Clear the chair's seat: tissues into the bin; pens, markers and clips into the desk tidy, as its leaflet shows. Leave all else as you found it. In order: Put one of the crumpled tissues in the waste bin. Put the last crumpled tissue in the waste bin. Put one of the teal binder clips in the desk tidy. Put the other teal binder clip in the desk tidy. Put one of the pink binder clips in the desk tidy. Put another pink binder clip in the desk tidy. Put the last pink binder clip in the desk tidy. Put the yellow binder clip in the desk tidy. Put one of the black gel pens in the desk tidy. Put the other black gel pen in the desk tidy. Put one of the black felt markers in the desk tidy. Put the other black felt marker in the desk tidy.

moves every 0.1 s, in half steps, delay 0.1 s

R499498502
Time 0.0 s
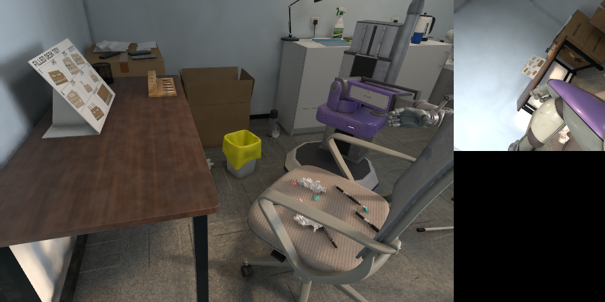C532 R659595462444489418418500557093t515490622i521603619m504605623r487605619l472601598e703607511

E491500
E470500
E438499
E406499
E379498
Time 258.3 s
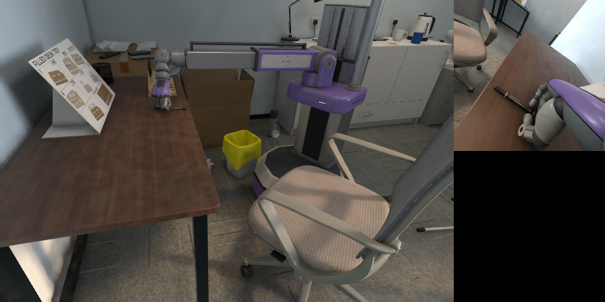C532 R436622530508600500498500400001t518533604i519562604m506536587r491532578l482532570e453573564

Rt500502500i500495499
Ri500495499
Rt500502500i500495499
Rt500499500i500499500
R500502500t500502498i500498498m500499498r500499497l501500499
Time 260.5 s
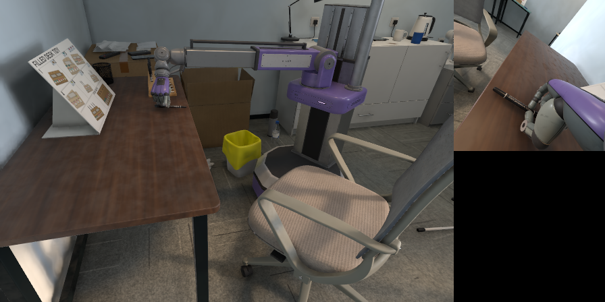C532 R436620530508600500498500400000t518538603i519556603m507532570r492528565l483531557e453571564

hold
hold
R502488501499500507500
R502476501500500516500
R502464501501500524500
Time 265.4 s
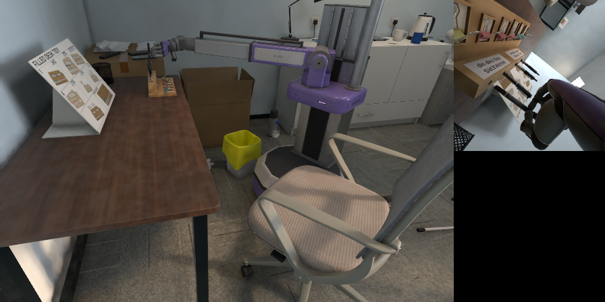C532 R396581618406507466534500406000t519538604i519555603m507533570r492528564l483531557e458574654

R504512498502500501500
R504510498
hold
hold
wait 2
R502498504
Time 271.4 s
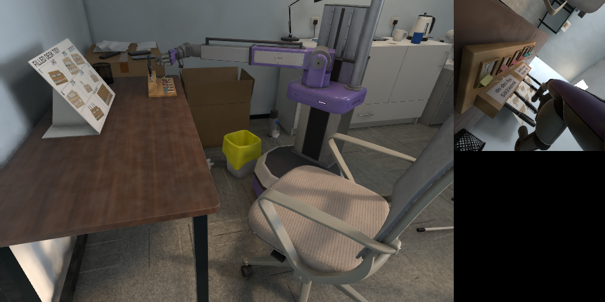C532 R405593622406508466534504406031t515513610i515582611m506536587r492531578l481532570e467583656

R525478523500504503500
R524478525500506503500
R525478526502506504500
R525478526502506504500
R525480523500506503500
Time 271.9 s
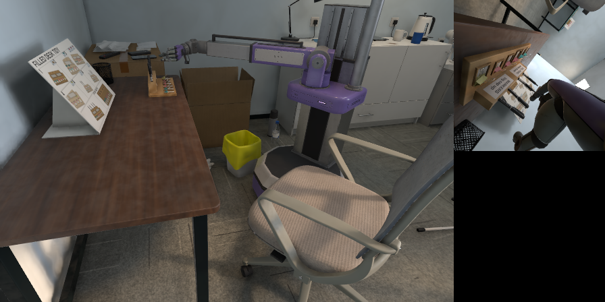C532 R413587630404506471529505404043t515506621i515590621m506536587r492531578l481532570e476578661

R524480525500506503500
R524478525502506504500
R524478525502506504500
R523478522503506503500
R522480521502506501500
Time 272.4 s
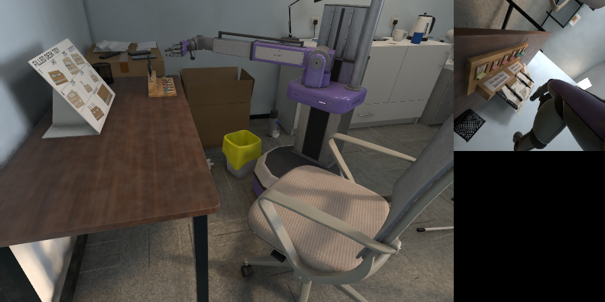C532 R419582637403504477523507403043t515505620i515590621m506536587r492531578l481532570e484574664

R519486518500506503500
R514490511
R506494505
R502496501
hold
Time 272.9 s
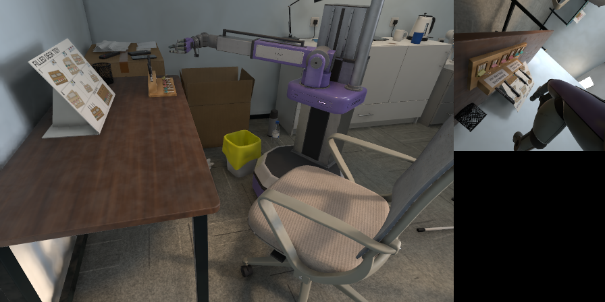C532 R423578641402502481519508402043t515505620i515590621m506536587r492531578l481532570e489572666

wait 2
Rt500498501i500502500
Rt500494501i500506499
Rt500489501i501510498
Rt500487501i501510498
hold
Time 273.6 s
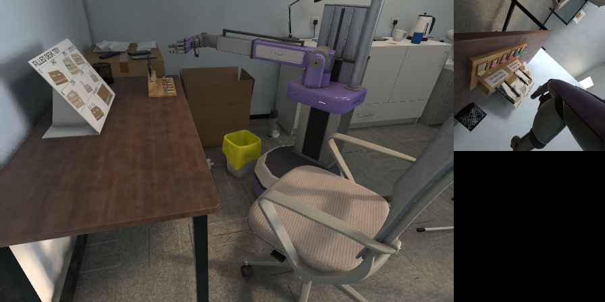C532 R423578641402502481519508402055t515497622i515598620m506536587r492531578l481532570e489572666

Ri500503499
hold
hold
R493490502494506498500t500502500i500499501
R483482504485512496500t500505500i500496502
R476476507478516495500t500508500i500493502
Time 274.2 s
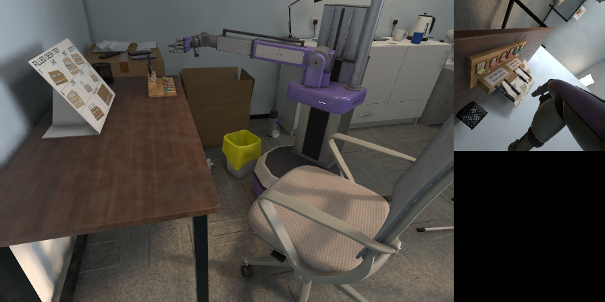C532 R422577642401503484517505401063t515491622i516602619m506536587r492531578l481532570e489572666

R475474508474518494500t500510500i500491503
R474472510474520494500t500510499i500490502
R476472511474520494500t500510500i500491502
R477474512472518493500t499511500i499491501
R480476512471516494500t499509500i499492501
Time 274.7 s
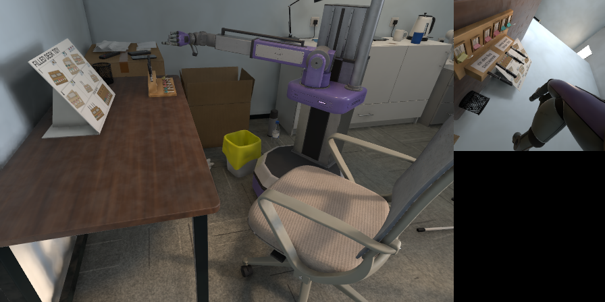C532 R415571645400507498501483401043t515505622i516590622m506536587r492531578l481532570e487570663

R480476512471516494500t500507500i500491501
R480478512471518494500t501505500i500490500
R481478513470516496500t501504500i500491500
R484480513470516496500t500505500i500493500
R486480514470516496500t500507500i500493500
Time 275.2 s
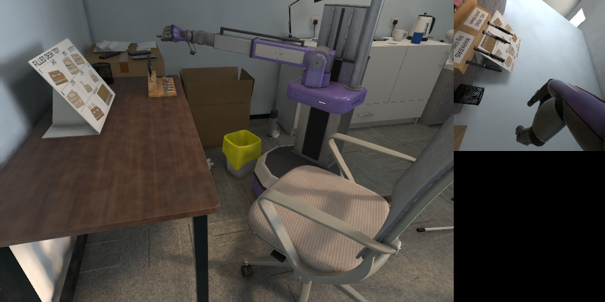C532 R409565649402515511483454413023t515517622i515574623m506536587r492531578l481532570e485569660

R487480513470514496500t500507500i500493500
R487482513470512496500t500507500i500492499
R487484513470514496500t500508500i501494499
R487484513470514496500t500504500
R490486512468512497500t500505500i499500500
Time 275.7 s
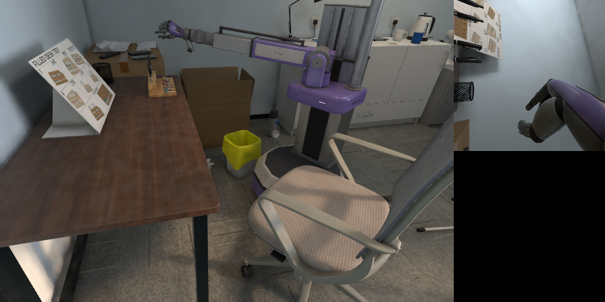C532 R405561654405524518470432433007t515527622i516563622m506536587r492531578l481532570e484567657

R491486514468512497500t499505500i499502501
R491488514468512497500i500501500
R491490514468512497500i500498500
R491490514468512497500t500504499m500500499l501500500
R493490512468512497500t501500500i499504501m500501500
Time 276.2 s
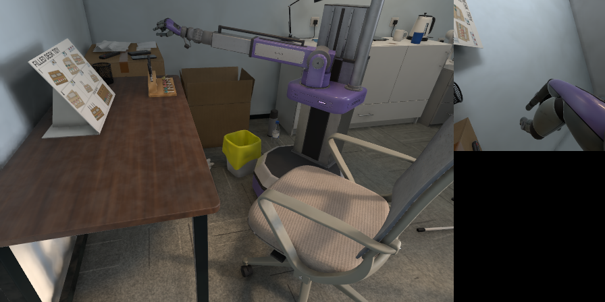C532 R402559658408533519462417460002t515533622i516563622m506536587r492531578l481532570e482566654

R495492512467512496500i500501500
R495496512468510497500t500499500i500499500m500500501l500500501
R495496512467510499500
R495498512467512499500i500498500
R497498510468512497500
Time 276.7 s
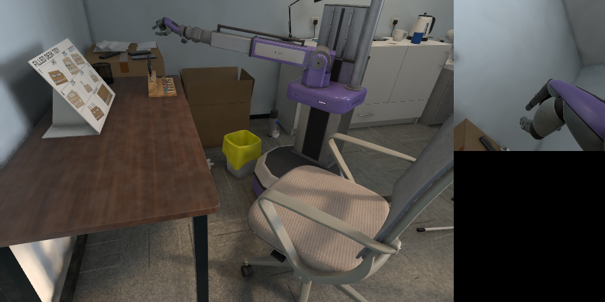C532 R400558661410541516457410492002t515533622i516563622m506536587r492531578l482532570e481564651

R497498510468510497500
R498500509467510499500
R498502509467512499500
R498502509467512499500
R501502508469510500500
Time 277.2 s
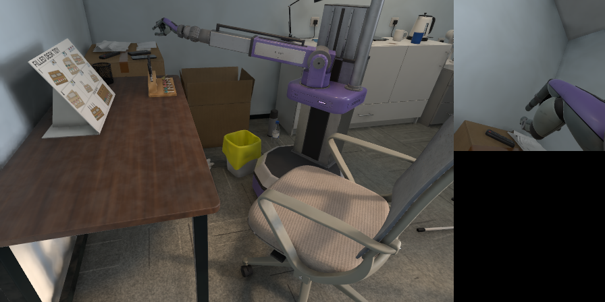C532 R399559664412547511457413524001t515533622i516562622m506536587r492531578l482532571e479563648

R501502508469510500500
R501504506468510497500
R501506506467512499500
R502508504467512499500
R502508504467512499500
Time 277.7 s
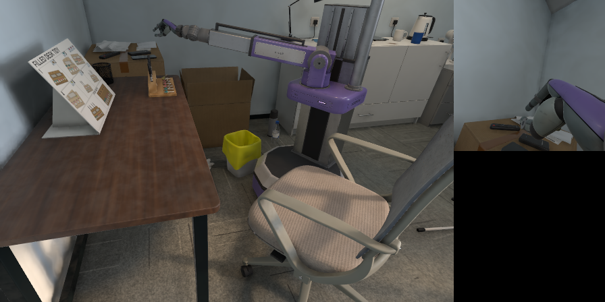C532 R398561666413550505460426554001t515533622i516562622m506536587r492531578l482532571e478561645

R503510503467512499500
R503510503467512499500
R504512501468512497500
R506514499470510499500
R504514498469512500500
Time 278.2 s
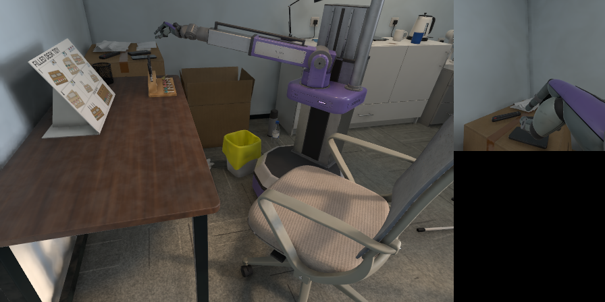C532 R399564666414551499466444576001t515533622i516562622m506536587r492531578l482532571e477560642

R505514497467512499500
R507516495468512497500
R507516495468514497500
R507516495468514497500
R508518494468514497500
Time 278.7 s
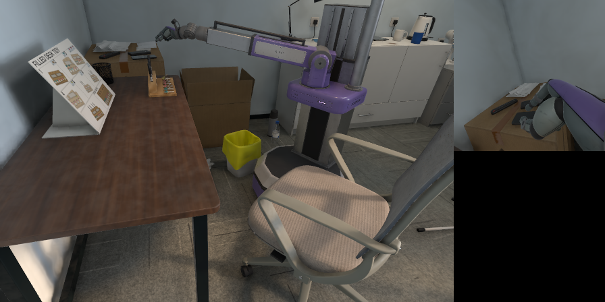C532 R400570665414550493477474594001t515533622i516562622m506536587r492531578l482532571e476558638

R508518491468514497500
R509518489470514496500
R510518488470514496500
R511520486470514496500
R511520486470514496500
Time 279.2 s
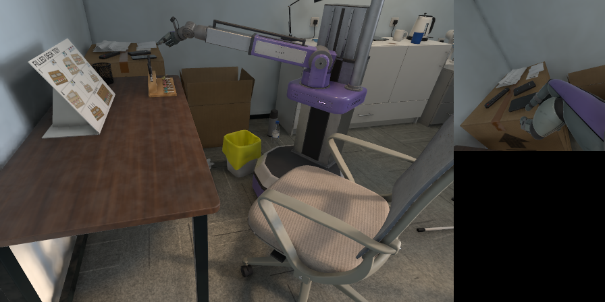C532 R402575663414550489489503599001t515533622i516562622m506536587r492531578l482532571e475557635

R513520485470516496500
R514520483470516496500
R514522480471516494500
R515522479472516493500
R516522477471516494500
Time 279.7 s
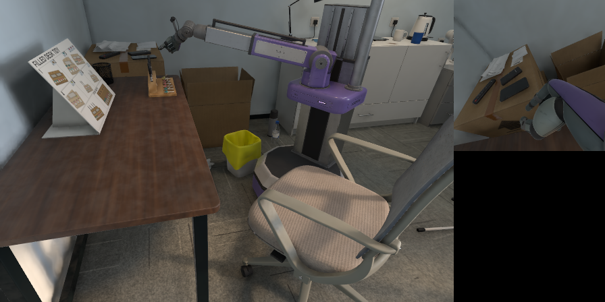C532 R406582658414550488505531595001t515533622i516562622m506536587r492531578l482532571e474555632

R516520477471516494500
R517520476471518492500
R520520472472518490500
R521520471472516490500
R521518471474518491500
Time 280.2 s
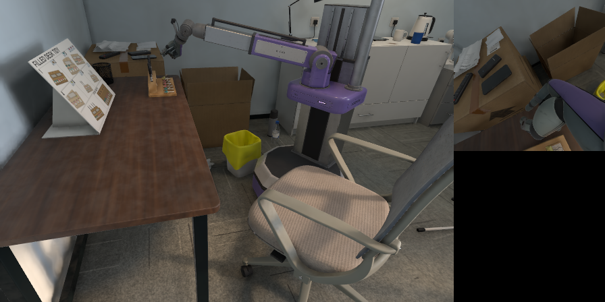C532 R411588651415552489523554581001t515533622i516562622m506536587r492531578l482532571e473554628

R523518469475518490500
R522518467475518487500
R523516469476516488500
R515508481485510493500
R506500492
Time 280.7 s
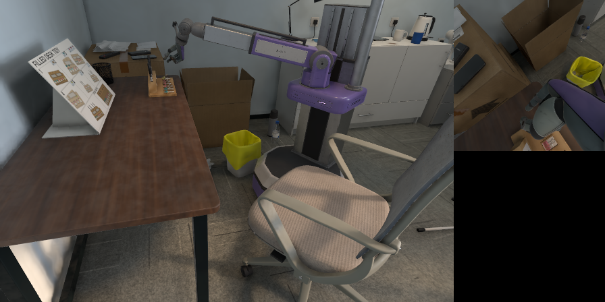C532 R417594643419557490540568562001t515533622i516562622m506536587r492531578l482532571e472552624

R501498498
hold
hold
hold
R502498501
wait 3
R513506485489508494500
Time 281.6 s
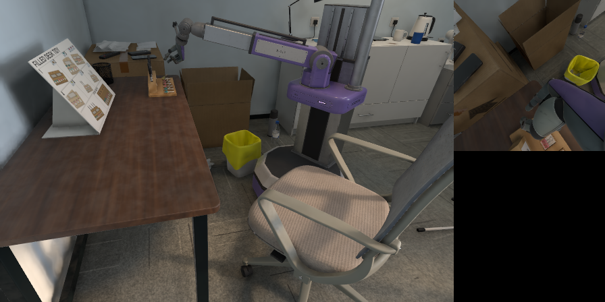C532 R417594643419558490541568561001t515533622i516562622m506536587r492531578l482532571e472552624

R524512468479518488500
R529514462476520485500
R530514460477518484500
R530514460477518484500
R525518461480518484500
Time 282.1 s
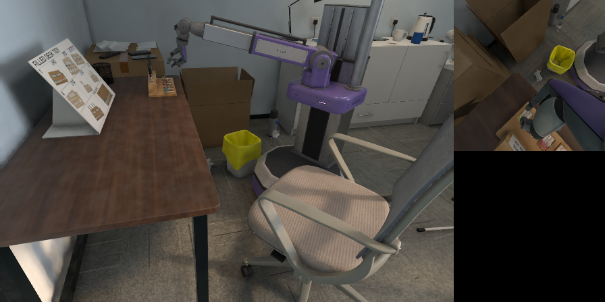C532 R423598634424565491556572541001t515533622i516562622m506536587r492531578l482532571e471551622

R506528474486512489500
R489536485
R489526494497500497500
hold
hold
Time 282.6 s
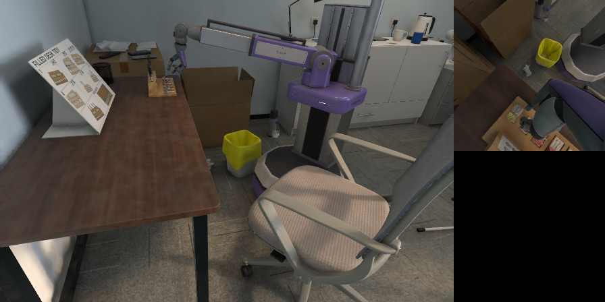C532 R424605629428569490564571530001t515533622i516562622m506536587r492531578l482532571e468554619

hold
R500498500t505501500i501502500
hold
Ri501501500
Rt502500500i502499500
Ri502498500
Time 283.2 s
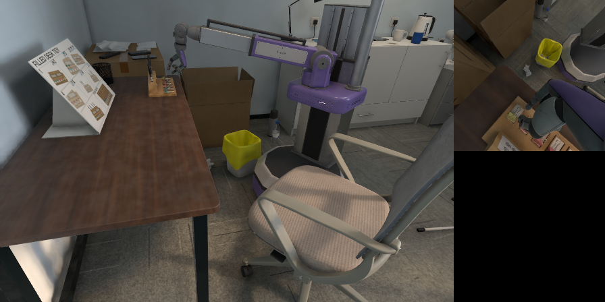C532 R424605629428569490564571530001t520534622i518563622m506536587r492531578l482532571e467554620

hold
Ri501500500
Ri501501500
Ri501501500
Ri501499500
Ri501498500
hold
R500500500i501501500
R490510497502506501500
R478520495505510504500
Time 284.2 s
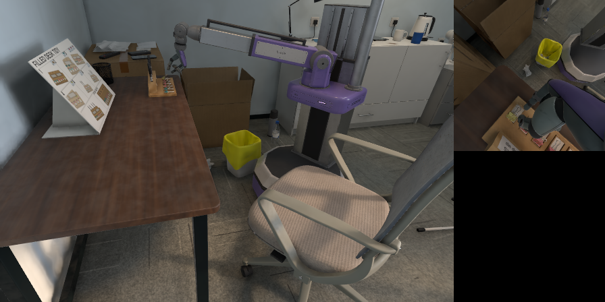C532 R424605629428569490564571530000t521534622i521561622m506536587r492531578l482532571e467555620

R473524496i500499500
R476522498i500498500
R487514500
Ri500501500
Ri500503500
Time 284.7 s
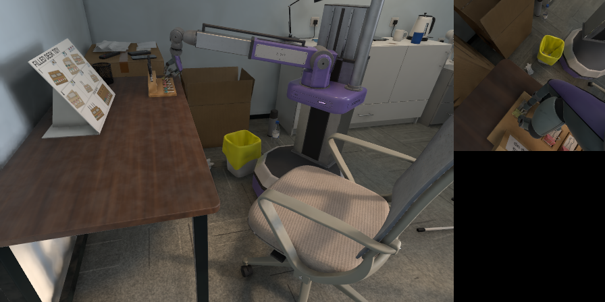C532 R418611629427568495564571529000t521534622i521561622m506536587r492531578l482532571e462560618

hold
Rt500507500i500497500
Rt500509498i500493498
Rt501510498
Ri500493498
